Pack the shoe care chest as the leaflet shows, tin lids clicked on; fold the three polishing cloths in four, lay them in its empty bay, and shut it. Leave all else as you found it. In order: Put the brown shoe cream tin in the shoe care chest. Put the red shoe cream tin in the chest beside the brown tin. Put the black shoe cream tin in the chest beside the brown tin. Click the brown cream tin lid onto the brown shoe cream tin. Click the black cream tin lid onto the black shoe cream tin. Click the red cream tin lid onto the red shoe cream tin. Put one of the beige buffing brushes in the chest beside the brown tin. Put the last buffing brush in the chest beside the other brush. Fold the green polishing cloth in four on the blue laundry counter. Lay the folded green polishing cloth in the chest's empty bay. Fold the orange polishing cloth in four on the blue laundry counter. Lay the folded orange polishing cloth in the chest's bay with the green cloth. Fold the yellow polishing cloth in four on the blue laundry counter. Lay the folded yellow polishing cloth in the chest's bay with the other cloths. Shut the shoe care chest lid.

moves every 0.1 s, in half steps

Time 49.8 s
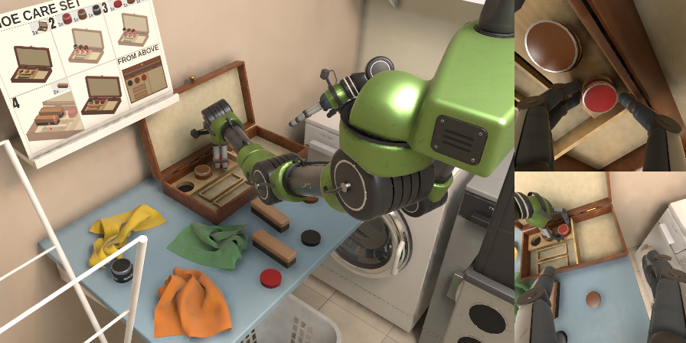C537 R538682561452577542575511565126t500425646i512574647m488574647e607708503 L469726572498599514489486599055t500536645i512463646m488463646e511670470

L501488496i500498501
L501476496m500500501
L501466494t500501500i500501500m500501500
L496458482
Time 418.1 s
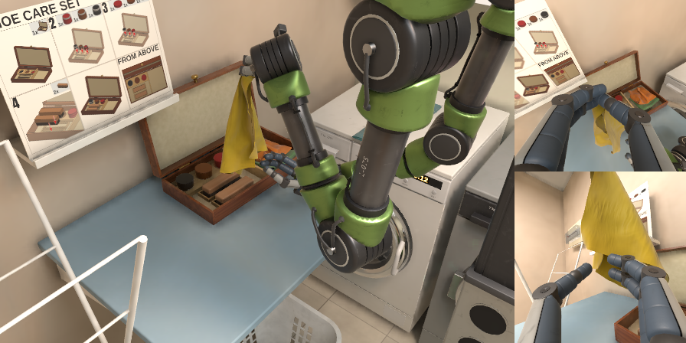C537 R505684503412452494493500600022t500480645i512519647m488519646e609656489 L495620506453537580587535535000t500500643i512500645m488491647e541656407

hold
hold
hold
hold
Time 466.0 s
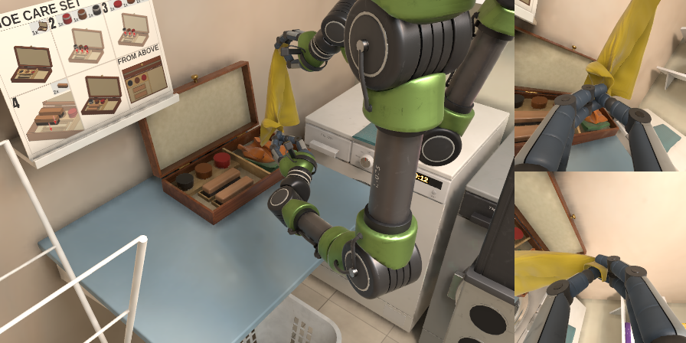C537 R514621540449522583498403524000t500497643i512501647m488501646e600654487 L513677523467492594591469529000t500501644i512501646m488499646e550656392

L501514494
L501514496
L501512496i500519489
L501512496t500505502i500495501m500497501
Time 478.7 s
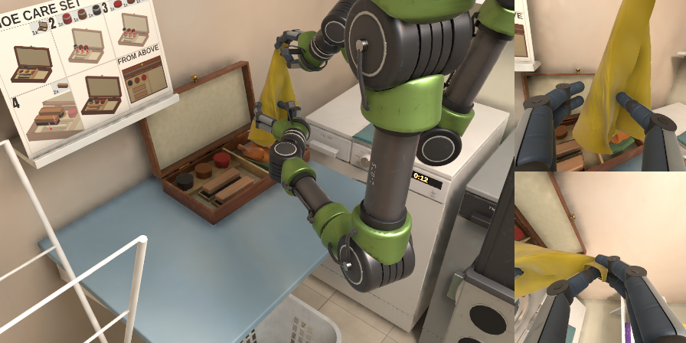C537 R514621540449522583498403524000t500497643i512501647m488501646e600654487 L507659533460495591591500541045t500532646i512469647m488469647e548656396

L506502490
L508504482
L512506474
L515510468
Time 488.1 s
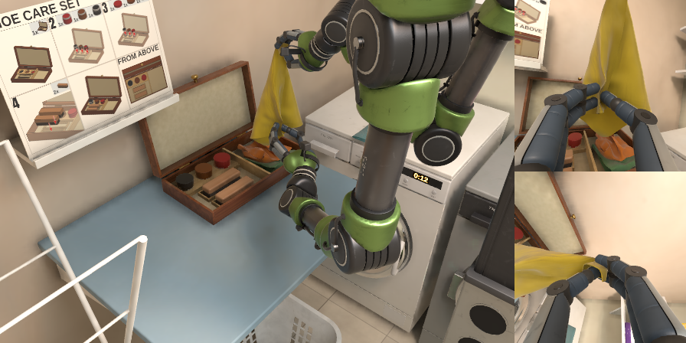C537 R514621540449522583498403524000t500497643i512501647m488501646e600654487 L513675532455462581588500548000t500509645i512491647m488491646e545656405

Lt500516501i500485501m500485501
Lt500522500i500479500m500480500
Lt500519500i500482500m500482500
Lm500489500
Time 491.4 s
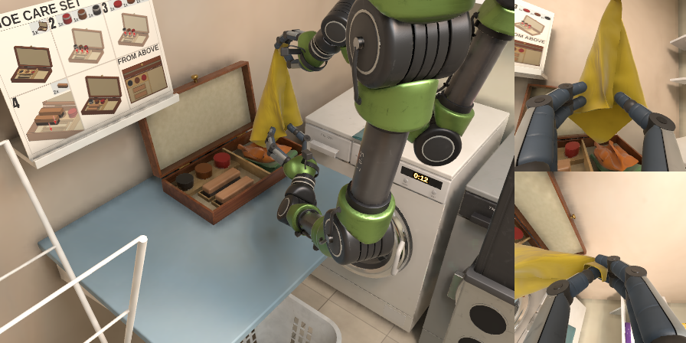C537 R514621540449522583498403525000t500497643i512501647m488501646e600654487 L514676531459451577588500547040t500529645i512473647m488473646e543656411

hold
hold
hold
hold
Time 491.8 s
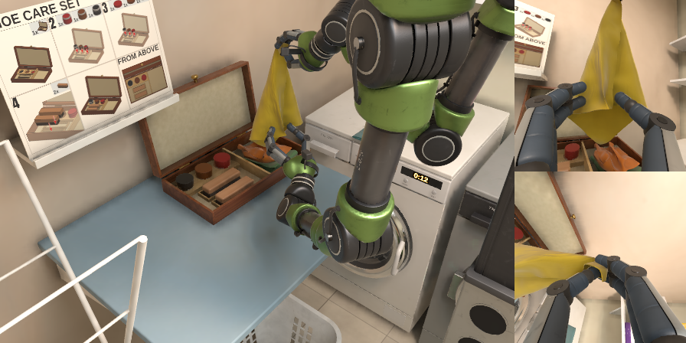C537 R515621540449522583498403524000t500497643i512501647m488501646e600654487 L514676531459450576588500547040t500530645i512472647m488472646e543656411

L502500500t500496500i500504500m500504500
Li500505500
Lt500496500m500505500
Lt500496500i500505500m500505500
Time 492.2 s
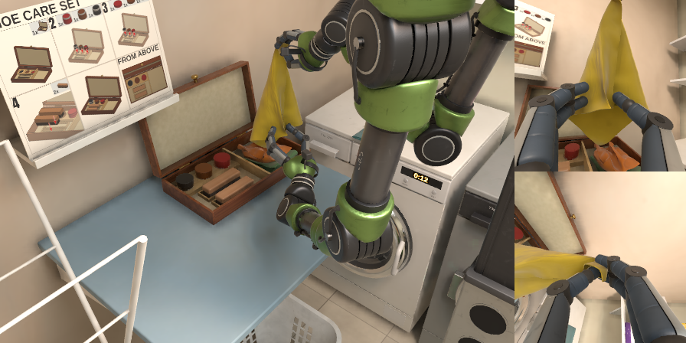C537 R514621540449522583498403525000t500497643i512501647m488501646e600654487 L514676531459450576588500547033t500526645i512476646m488476646e543656411

Lt500496500i500505500m500504500
Lt500496500i500505500m500504500
Lt500496500i500505500m500504500
Lt500496500i500505500m500504500
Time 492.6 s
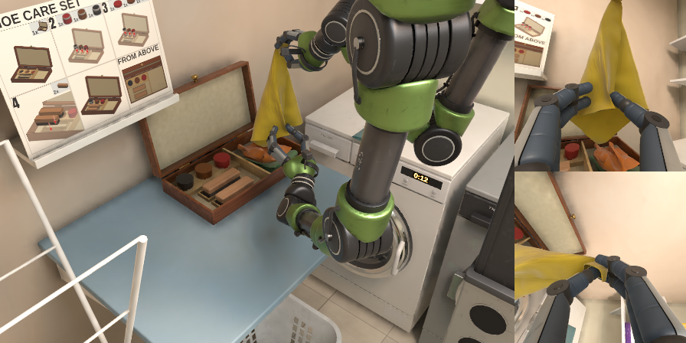C537 R514621540449522583498403524000t500497643i512501647m488501646e600654487 L514676531459450576588500547025t500522645i512481646m488480646e543656411

Lt500496500i500505500m500504500
Lt500496500i500505500m500504500
Lt500496500i500505500m500504500
Lt500496500i500505500m500504500
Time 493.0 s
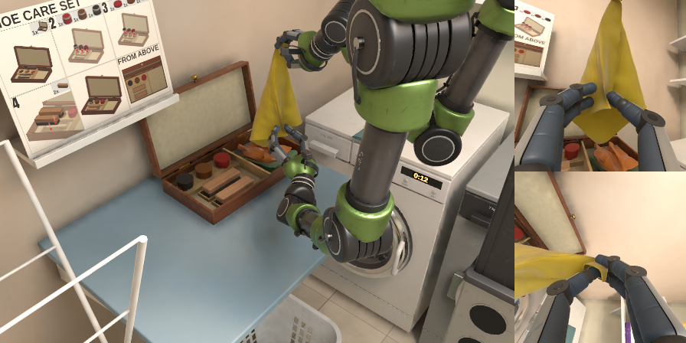C537 R514621540449522583498403524000t500497643i512501647m488501646e600654487 L514676531459450576588500547014t500517645i512487647m488485646e543656411

Lt500496500i500505500m500504500
Lt500496500i500505500m500504500
Lt500496500i500505500m500505500
Lt500496500i500505500m500505500
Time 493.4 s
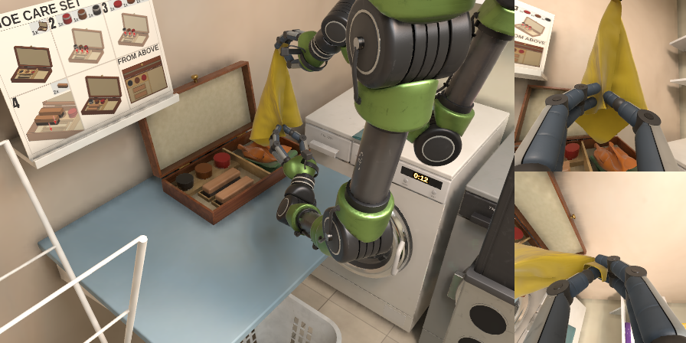C537 R514621540449522583498403524000t500497643i512501647m488501646e600654487 L514676531459450576588500547004t500512645i512493647m488489646e543656411

Lt500496500i500505500m500505500
Lt500496500i500505500m500505500
Lt500496500i500505500m500505500
Lt500495500m500506500
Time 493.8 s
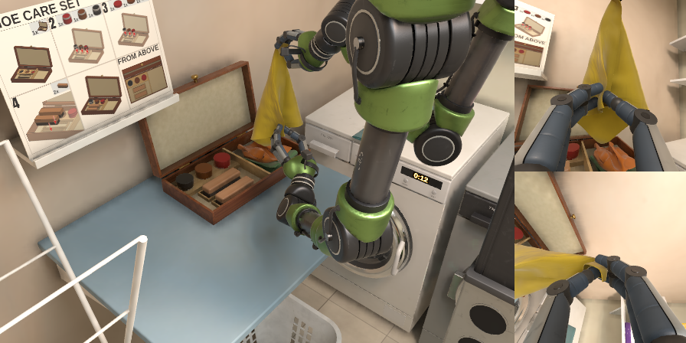C537 R514621540449522583498403524000t500497643i512501647m488501646e600654487 L514676531459450576588500547000t500510646i512496648m488493647e543656411

Lt500499500m500506500
Lt500493497i500507497m500505498
Lt500486493i500512494m500510494
Lt500480490i500516492m500514492
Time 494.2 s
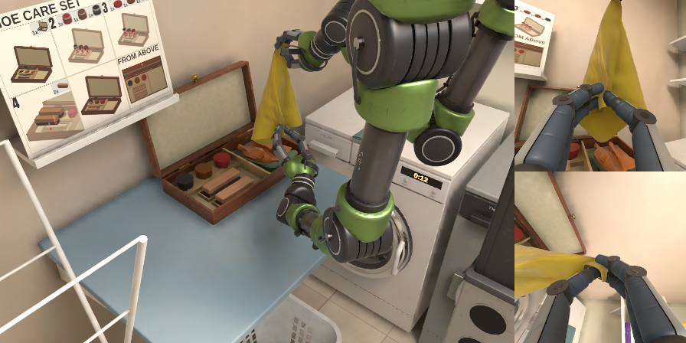C537 R514621540449522583498403524000t500497643i512501647m488501646e600654487 L514676531459450576588500547000t500510646i512497648m488495647e543656411

Lt500480489i500517491m500515492
Lt500480490
hold
hold
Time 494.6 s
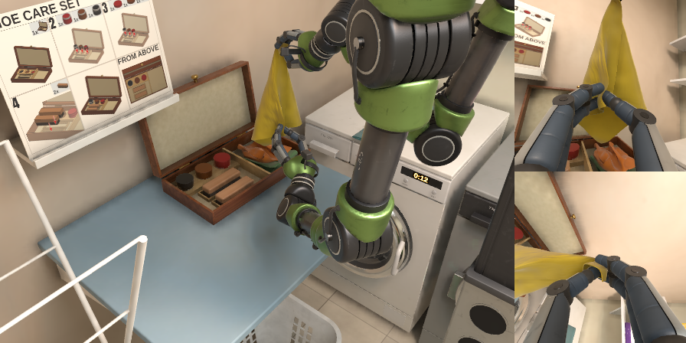C537 R514621540449522583498403524000t500497643i512501647m488501646e600654487 L514676531459450576588500547000t500509646i512497648m488496647e543656411

hold
hold
hold
hold
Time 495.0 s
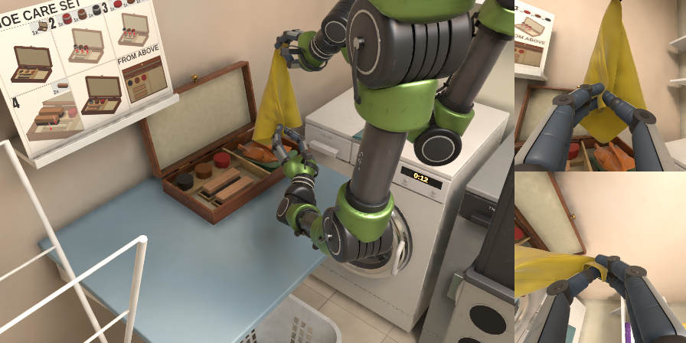C537 R514621540449522583498403524000t500497643i512501647m488501646e600654487 L514676531459450576588500547000t500509646i512497648m488496647e543656411

hold
hold
hold
hold
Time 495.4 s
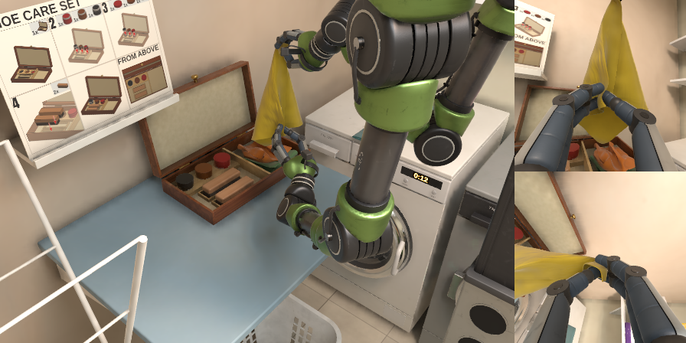C537 R514621540449522583498403524000t500497643i512501647m488501646e600654487 L514676531459450576588500547000t500509646i512497648m488496647e543656411

hold
hold
hold
hold
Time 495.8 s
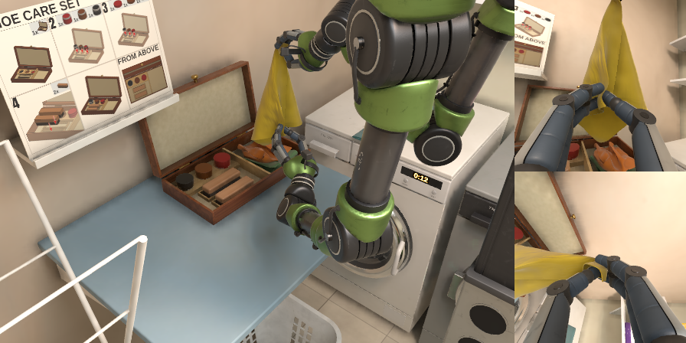C537 R514621540449522583498403524000t500497643i512501647m488501646e600654487 L514676531459450576588500547000t500509646i512497648m488496647e543656411

R505502497500498502500 L500498492497500503500
R509506496500496500500 L496500484493500506500
R515512494500490500500 L493500471487500513500
R520516491498486500500 L488502460480500519500
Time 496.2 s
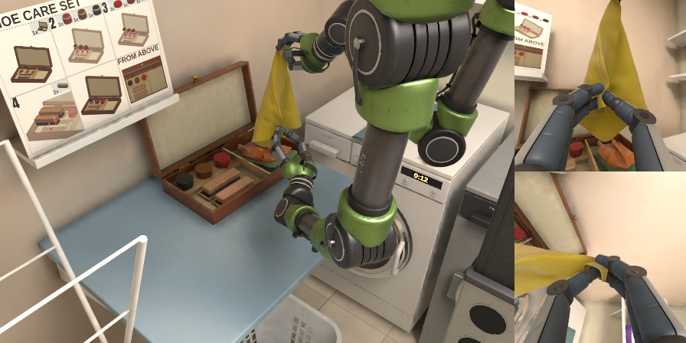C537 R515622540447522582497403525000t500497643i512501647m488501646e603655487 L514676529461452578588504547000t500509646i512497648m488496647e543656408

R526520490498480500500 L486502448473500525500
R530526487496478501500 L482502441469500526500
R532528486496476499500 L481502437468500528500
R532530486496476499500 L481500437468500528500
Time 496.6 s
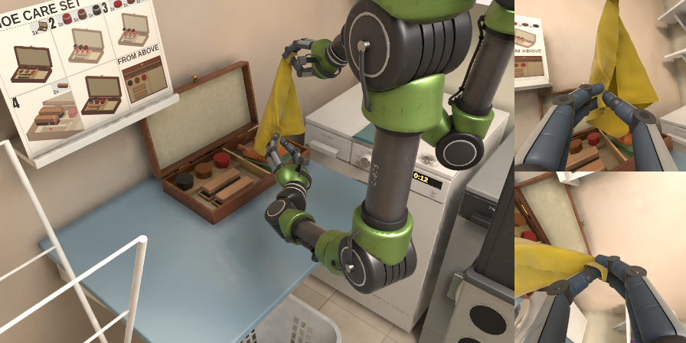C537 R520626538436524573494404526000t500497643i512501647m488501646e613656485 L511677519468461587586527543000t500508646i512497648m488496647e548656395

R532532486498476499500 L481500437466500531500
R532534486498476499500 L481498439466500531500
R530536487498474500500 L482496441466500531500
R529538485496474499500 L484494440466500531500
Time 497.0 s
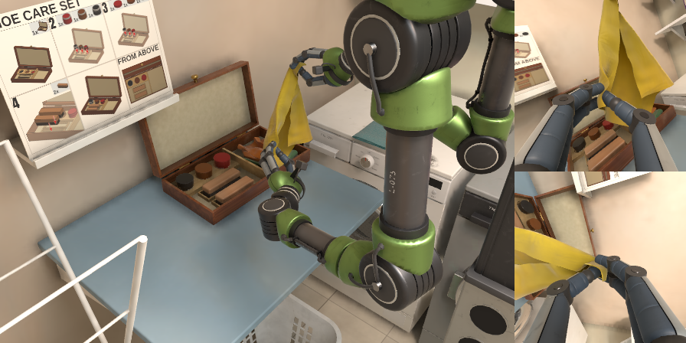C537 R524633535426525563489404526000t500497643i512501647m488501646e624656481 L507677509474474593579550536000t500508646i512497648m488496647e556655386

R527540485496474499500 L484494442466498531500
R527542483496476499500 L484492442468498530500
R526540481498476500500 L485492446468498528500
R526540481498476500500 L487490447470500528500
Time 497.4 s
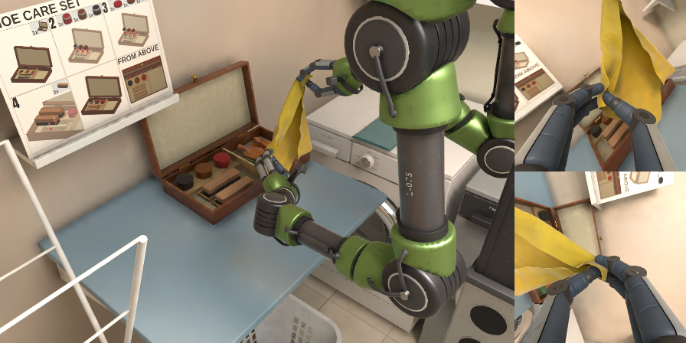C537 R529639533418527551485405527000t500497643i512501647m488501646e634655475 L505676500477488597569568525000t500508646i512497648m488496647e564653382

R526540479496476501500 L488490449468500528500
R524542480496476499500 L488488449468500528500
R524544478496476499500 L488486449466500529500
R524546478498476499500 L488484449466500529500
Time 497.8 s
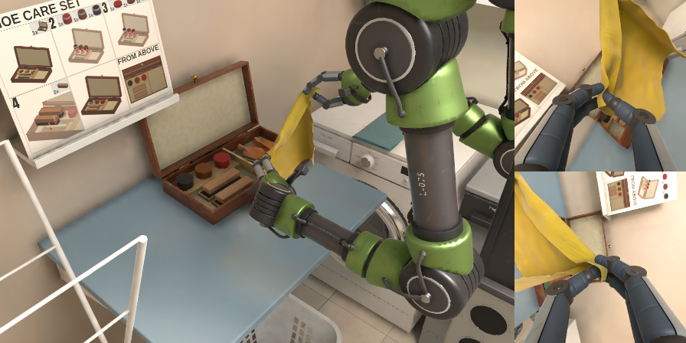C537 R532647529412528539481405526000t500497643i512501647m488501646e641653468 L503675491478503598557582510000t500508646i512497648m488496647e570651380

R521548476496474499500 L490484451466500531500
R521550476496474499500 L491484453466498531500
R519550475496474499500 L493482454466498531500
R518550473498476499500 L494482456468500528500
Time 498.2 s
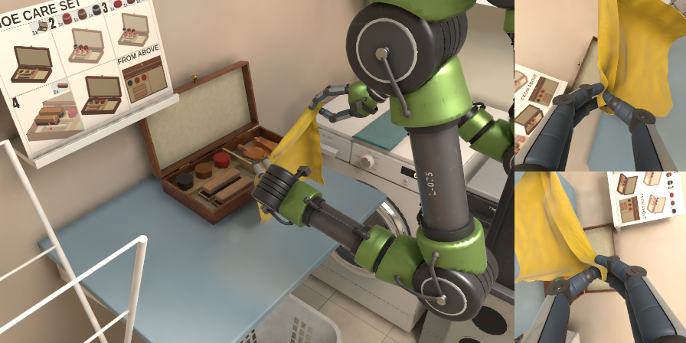C537 R535654525408529527477406526000t500497643i512501647m488501646e643650462 L501673484476517596543590495000t500508646i512497648m488496647e574649378

R516546474498476500500 L492482459470500528500
R515544478498480500500 L494484465473500525500
R510534483498484500500 L495486472478498520500
R507524488498488499500 L498490482485500514500
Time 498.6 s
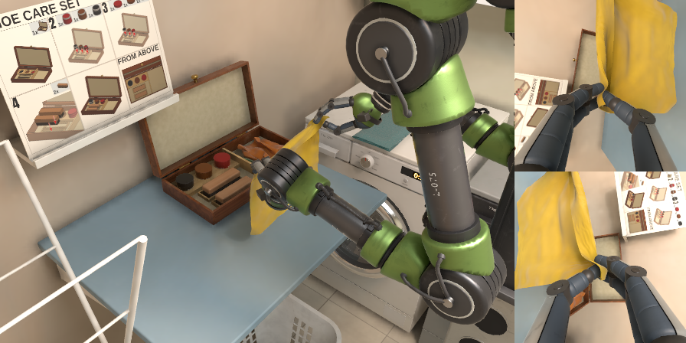C537 R538662521405529514474406524000t500497643i512501647m488501646e644649457 L500670478473529592529593479000t500508645i512497648m488496647e576648375

hold
L499498496497500503500
hold
hold
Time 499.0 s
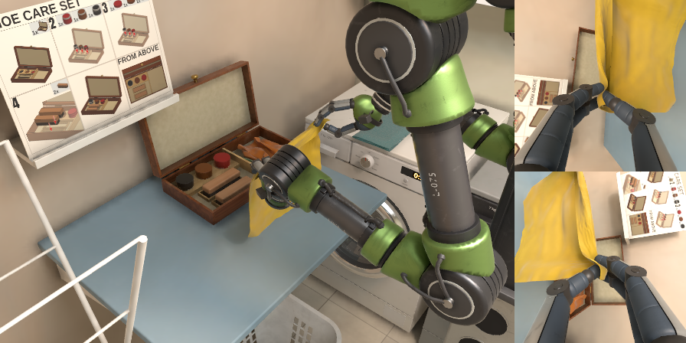C537 R538663520405530512473407524000t500497643i512501647m488501646e644649457 L500670477472531591527593476000t500508645i512497648m488496647e576648375

hold
hold
R500500500
hold
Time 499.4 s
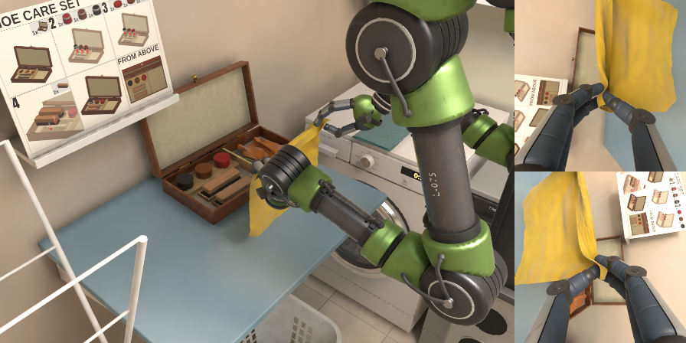C537 R538663520405530512473407524000t500497643i512501647m488501646e644649457 L500670477472531591527593476000t500508645i512497648m488496647e576648375

hold
hold
hold
hold
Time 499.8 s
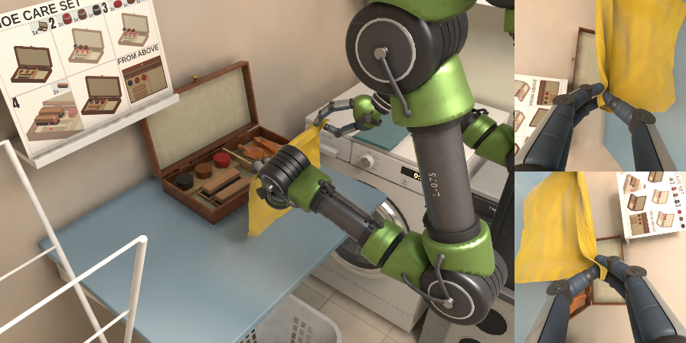C537 R538663520405530512473407524000t500497643i512501647m488501646e644649457 L500670477472531591527593476000t500508645i512497648m488496647e576648375

hold
hold
hold
hold
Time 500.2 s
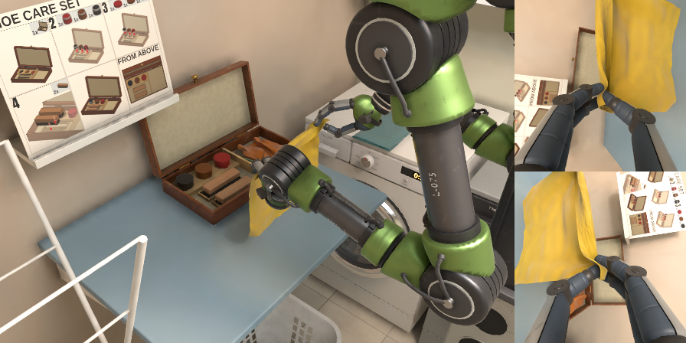C537 R538663520405530512473407524000t500497643i512501647m488501646e644649457 L500670477472531591527593476000t500508645i512497648m488496647e576648375

hold
hold
hold
hold
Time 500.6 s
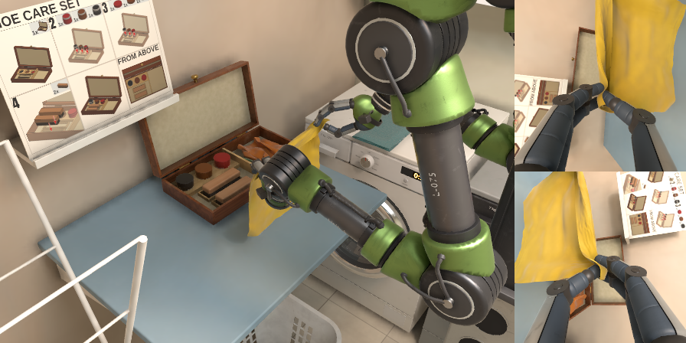C537 R538663520405530512473407524000t500497643i512501647m488501646e644649457 L500670477472531591527593476000t500508645i512497648m488496647e576648375

hold
hold
hold
hold
hold
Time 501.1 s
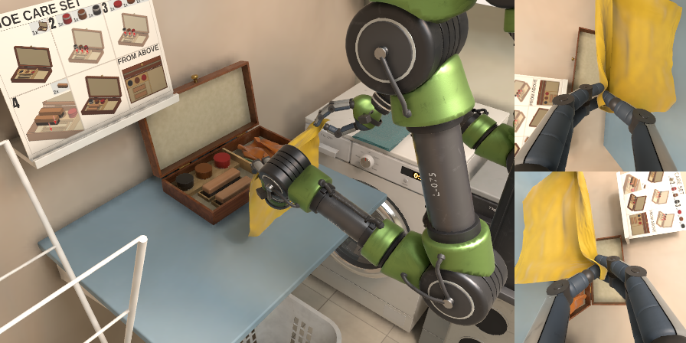C537 R538663520405530512473407524000t500497643i512501647m488501646e644649457 L500670477472531591527593476000t500508645i512497648m488496647e576648375

hold
hold
hold
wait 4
R505504497 L505504495
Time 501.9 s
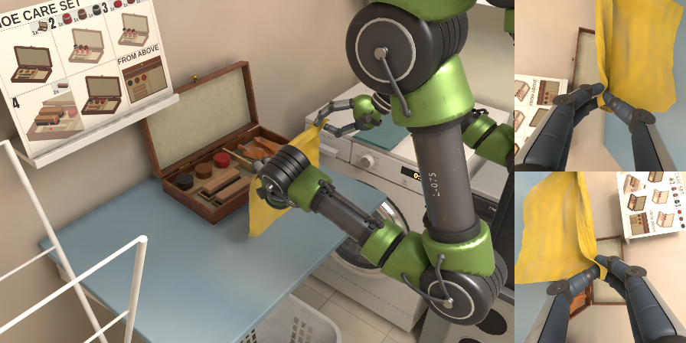C537 R538663520405530512473407524000t500497643i512501647m488501646e644649457 L500670477472531591527593476000t500508645i512497648m488496647e576648375

R510508491 L512508489
R521518483500500502500 L522516480
R531524474 L530522472
R538530468502500501500 L535526467502500501500
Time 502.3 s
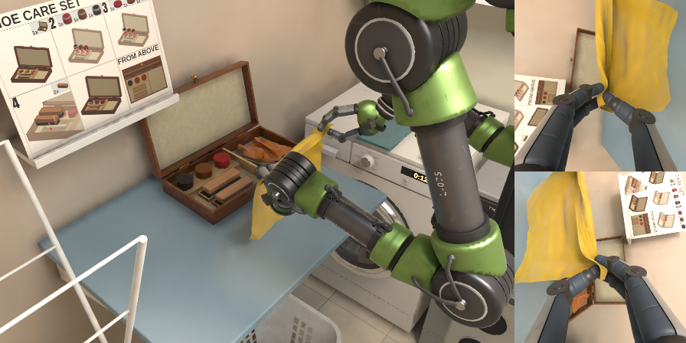C537 R541666518405530512474406524000t500497643i512501647m488501646e646647453 L503673474472531591527593476000t500508645i512497648m488496647e579646372

R541532466 L539530464
R534534469 L533530467
R525534477 L525530476
R507530494497500497500 L506528492497498497500
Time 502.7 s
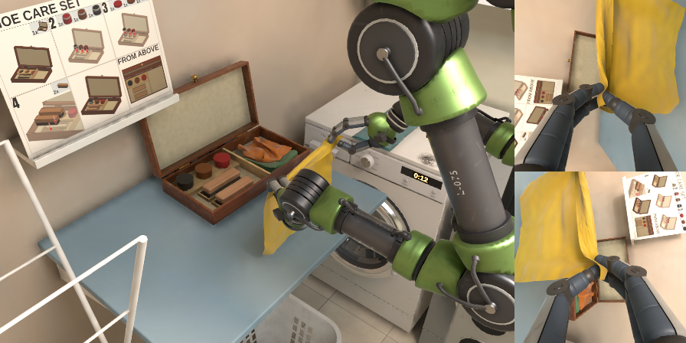C537 R547672513405529512474406523000t500497643i512501647m488501646e652642446 L509678469472530591526594477000t500508645i512497648m488496647e586641368

R492528508495500495500 L490524509495500495500
R476524522494500491500 L476524522492500494500
R468524528494500491500 L468524528492500492500
R463524534492500492500 L464524531492500492500
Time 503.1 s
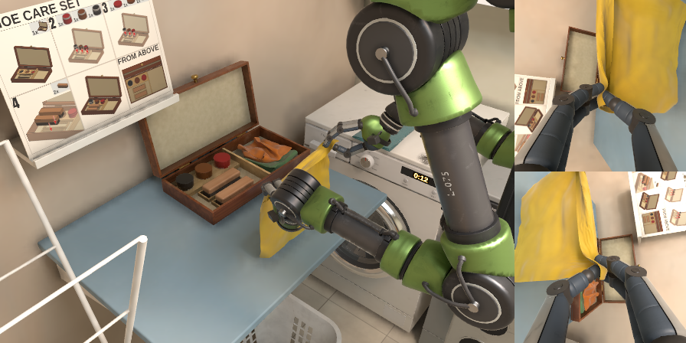C537 R543676516407534511470408526000t500497643i512501647m488501646e649645450 L505682472473535590530592474000t500508645i512497648m488496647e582644370

R463524534492500492500 L462524532491500490500
R464524531491500490500 L464522531491500490500
R466522531491500490500 L464522531491500490500
R466522531491498490500 L464522531492500492500
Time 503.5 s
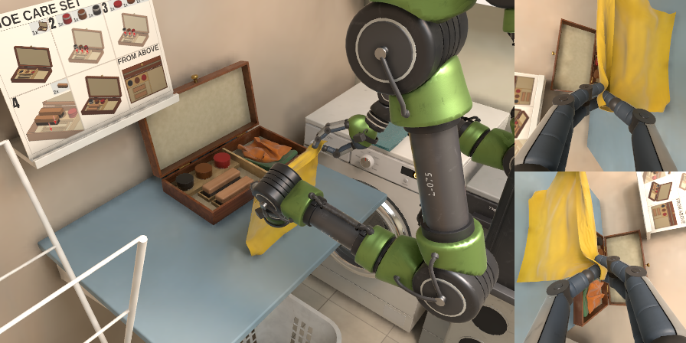C537 R537680521409539510465411531000t500497643i512501647m488501646e643650458 L499686477475540588535588470000t500508645i512497648m488496647e574649377

R464522531492500492500 L464524531492500492500
R464524531492500492500 L464524531492500492500
R464524531494500491500 L464524531492500492500
R466522531493500489500 L464522531492500492500
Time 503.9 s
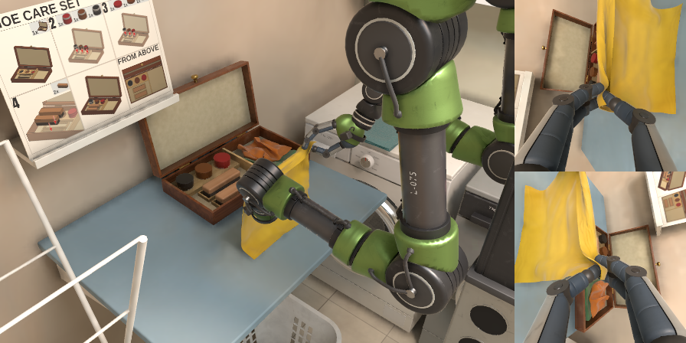C537 R531685527411544508461415534000t500497643i512501647m488501646e635653466 L493690483477545586540585466000t500508645i512497648m488496647e565653384

R466522531491500490500 L466524529492500492500
R466524531491500490500 L466524529491500490500
R468528528492500492500 L468526528491500490500
R470530528492500492500 L468528528491500490500
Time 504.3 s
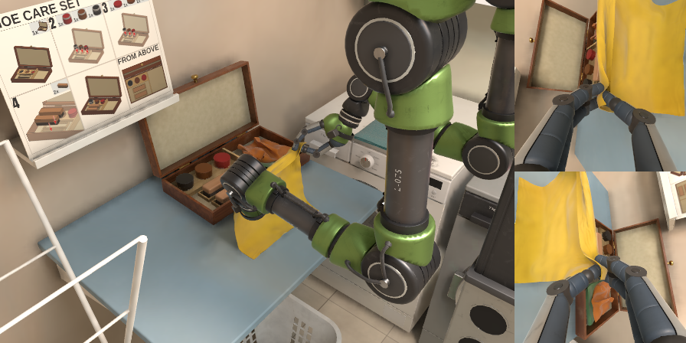C537 R525689532413549505456419538000t500497643i512501647m488501646e628655474 L487695488480551584544581462000t500508645i512497648m488496647e557655391

R471530525492500492500 L469530526492500492500
R471530525492500492500 L471530525492500492500
R473528525494500491500 L473530523492500492500
R473530523493500489500 L473530523492500492500
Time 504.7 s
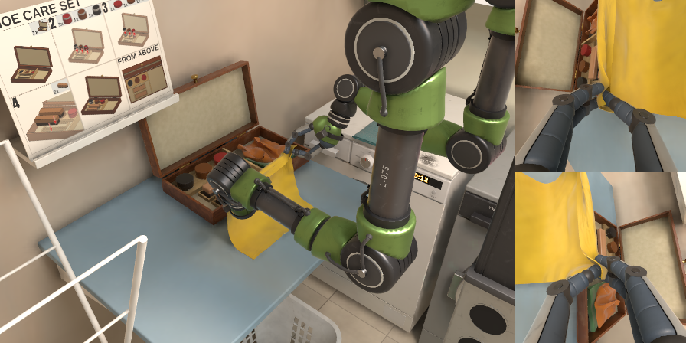C537 R520695536416554503452423542000t500497643i512501647m488501646e621656481 L482700492483555582548577458000t500508645i512497648m488496647e550656397

R475532523491500490500 L475532523492500492500
R476534520491500490500 L476534520492500492500
R480536519492500492500 L479536517492500492500
R483534516492500492500 L483536514492500492500
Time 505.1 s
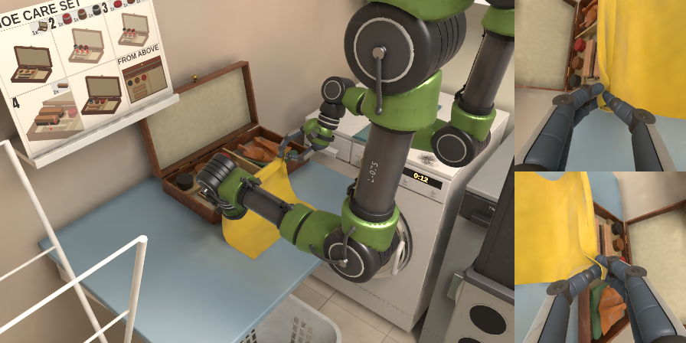C537 R516701540419559500448428545000t500497643i512501647m488501646e615656487 L478706496486560579552572455000t500508645i512497648m488496647e543656403

R487534513492500492500 L484532512492498492500
R490526511494500493500 L488526509492498494500
R494520508497500495500 L493518506495500495500
L497510503
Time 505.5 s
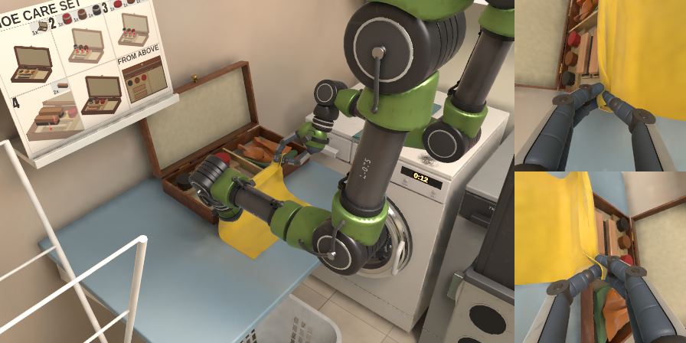C537 R514706542421562498445431548000t500497643i512501647m488501646e611656491 L476711497488563577555568452000t500508645i512497648m488496647e539656407

hold
hold
R501498498
hold
hold
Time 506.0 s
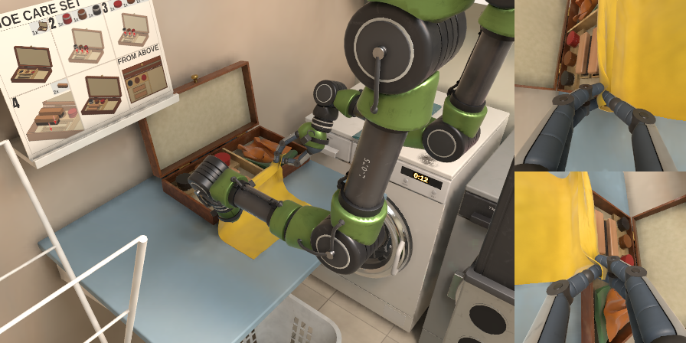C537 R514706542421562498445431548000t500497643i512501647m488501646e611656491 L476711497489563577555568452000t500508645i512497648m488496647e538656407

R505502495 L503500497498498500500
R510504491498500499500 L507502494498498499500
R519508483 L512506489495498497500
R525510477497500497500 L517508484493498496500
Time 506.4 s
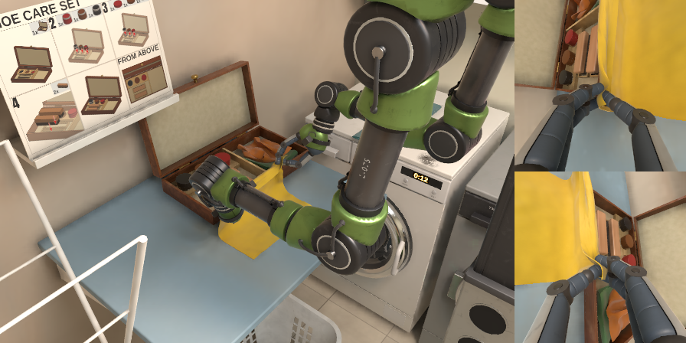C537 R515707540422562498445432548000t500497643i512501647m488501646e611656490 L477712497488565575556567451000t500508645i512497648m488496647e538656407

R532516472497500497500 L520512481490498494500
R534518469495500495500 L522514478488496493500
R534520469 L522514478486496491500
R534522469495500495500 L522514478484496492500
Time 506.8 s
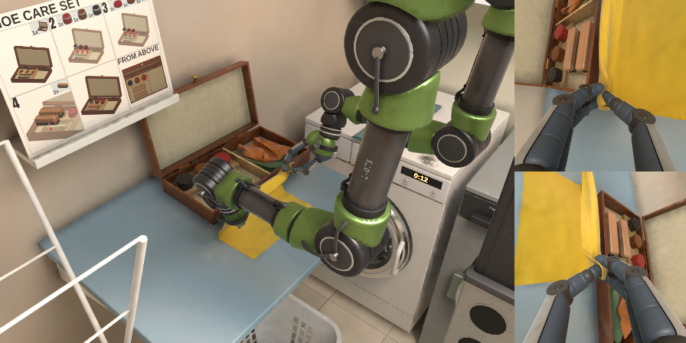C537 R521710535423564496443435550000t500497643i512501647m488501646e615656487 L480715493490570570560561448000t500508645i512497648m488496647e540656406

R534524471 L522514478484496492500
R534526471497500495500 L523514476483496490500
R534526469497500495500 L525514476483494490500
R534526469495500495500 L525514476481494490500
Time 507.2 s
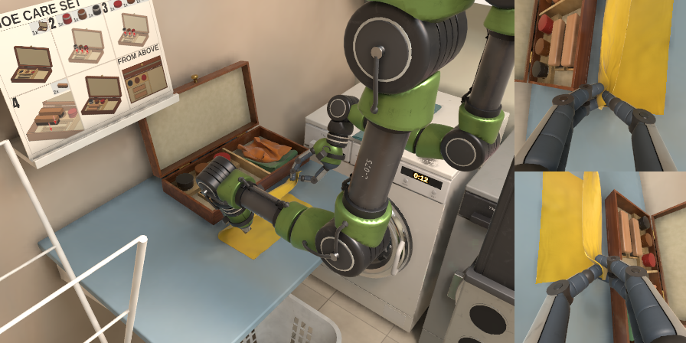C537 R526715531425566495441437551000t500497643i512501647m488501646e619656483 L484717489492577563565552444000t500507645i512497648m488496647e540656406

R532526472 L524514478482492492500
R529524475495500497500 L522514480484492492500
R527524475497500495500 L522516480484488492500
R525524476497500495500 L522516480484486492500
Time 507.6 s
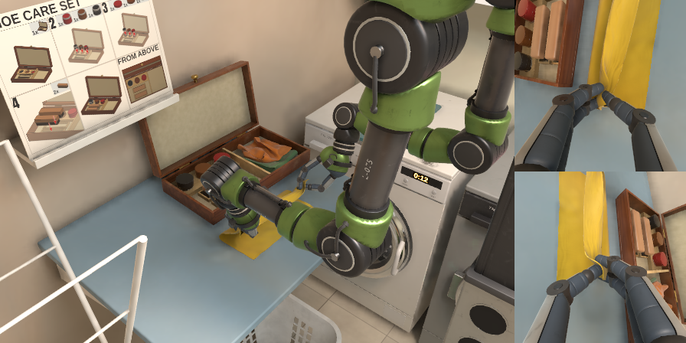C537 R531719526427568493440440553000t500497643i512501647m488501646e622656480 L488720486493583555570543443000t500507645i512497648m488496647e540656406

R525524477497500495500 L520516481486486491500
R524522480 L519514483486488493500
R521516483497500497500 L515512486488490495500
R515510486 L512508489491492496500
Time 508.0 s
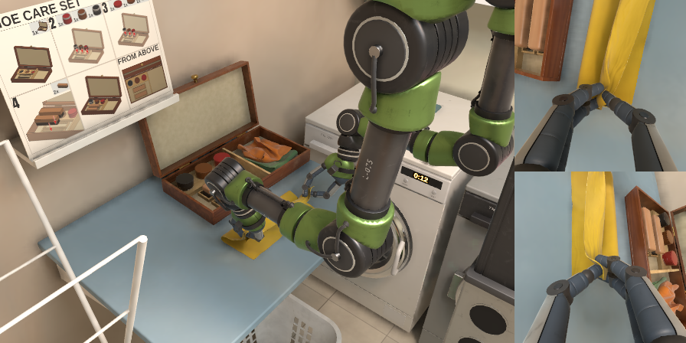C537 R534723523428569493439442554000t500497643i512501647m488501646e624656478 L491723484493588548576536445000t500507645i512497648m488496647e541656405

hold
R505502497
hold
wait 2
R502500500 L500500498498498500500
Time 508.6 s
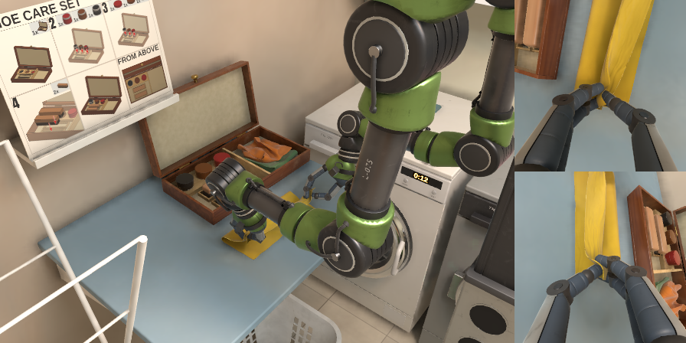C537 R535723523429570492438443554000t500497643i512501647m488501646e625656478 L491723483493588546577534446000t500507645i512497648m488496647e541656405

R502502500 L500502500496496499500
R502506500498500499500 L500504502491494496500
R502510500 L500508502486490493500
R500512502 L499510504482488492500
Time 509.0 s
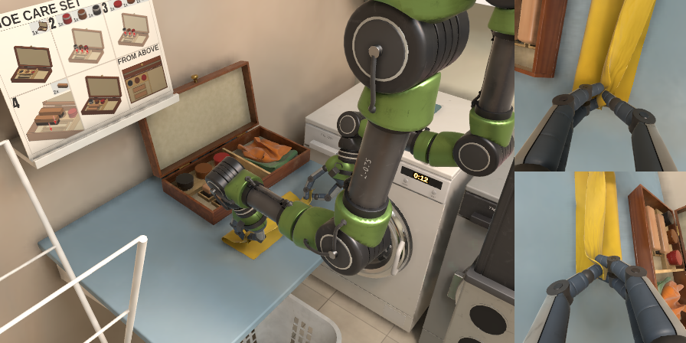C537 R535724523429570492438443554000t500497643i512501647m488501646e624656478 L491724483494590542579530447000t500507645i512497648m488496647e540656407

R500512502 L499510504480488492500
R500512502500500498500 L497510505480488492500
R500512502 L497510505480488492500
R500510502 L497512505482490492500
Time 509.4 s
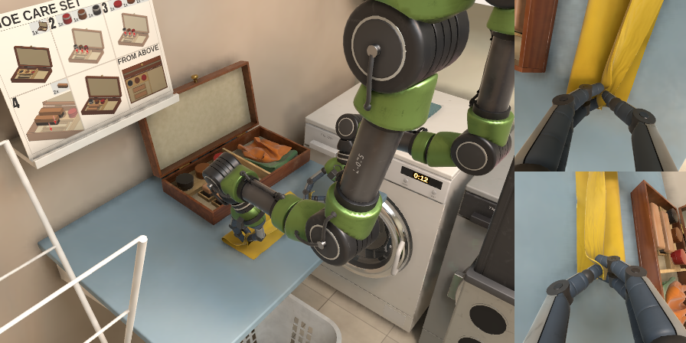C537 R535727523429570491438444555000t500497643i512501647m488501646e623656479 L491726484495595531584520450000t500507645i512497648m488496647e535655412

R499510502500500498500 L497512505486492493500
R500508502 L495510505488494495500
R499508502 L495510505488494495500
R500508502500500498500 L493510506488496495500
